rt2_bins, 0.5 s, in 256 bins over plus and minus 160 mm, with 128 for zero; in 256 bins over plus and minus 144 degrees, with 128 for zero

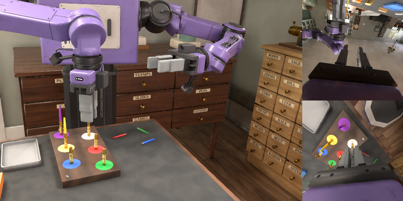R 483 -22 877, 0 0 -100, -92 40 0, 16. L 489 145 1006, 42 -90 3, 91 42 1, 30. Camera 1166 -35 1179, -91 23 -36, 22 97 5

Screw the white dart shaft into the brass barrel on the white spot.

0 128 128 128 128 128 185 211 128 128 128 128 128 128 173
